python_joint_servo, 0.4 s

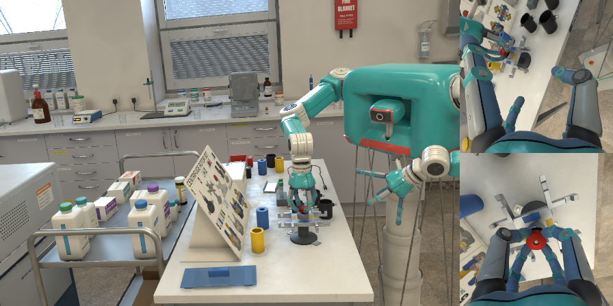R joints 74 8 -65 56 69 -87 -20, 508 5 113, 1 0 -100, 19 98 0, 26, tips 0 -20 123, 20 0 122, 0 20 122, -20 0 123. L joints 19 64 -35 127 -100 46 -113, 370 179 160, 25 -72 -65, -94 -34 1, 65, tips 0 39 123, 95 0 110, 0 -39 123, -96 0 109. Torso joints 561. Base. Camera 1330 990 679, -48 -83 -28, -85 52 -8
right.servo_j([1.290, 0.140, -1.141, 0.976, 1.210, -1.523, -0.345])
right.gripper.move(0.026)
right.move_thumb(0.000, -0.020, 0.123)
right.move_index(0.020, 0.000, 0.122)
right.move_middle(0.000, 0.020, 0.122)
right.move_ring(-0.020, 0.000, 0.123)
left.servo_j([0.332, 1.118, -0.612, 2.219, -1.746, 0.799, -1.976])
left.gripper.move(0.065)
left.move_thumb(0.000, 0.039, 0.123)
left.move_index(0.095, 0.000, 0.110)
left.move_middle(0.000, -0.039, 0.123)
left.move_ring(-0.096, 0.000, 0.109)
torso.move(0.561)
base.move(0.000, 0.000, 0.000)

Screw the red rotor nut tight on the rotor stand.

right.servo_j([1.262, 0.121, -1.083, 0.972, 1.143, -1.561, 0.474])
right.gripper.move(0.011)
right.move_thumb(0.000, -0.007, 0.117)
right.move_index(0.002, 0.000, 0.113)
right.move_middle(-0.001, 0.002, 0.112)
right.move_ring(0.000, 0.000, 0.113)
left.servo_j([0.331, 1.117, -0.612, 2.219, -1.748, 0.799, -1.976])
left.move_index(0.097, 0.000, 0.108)
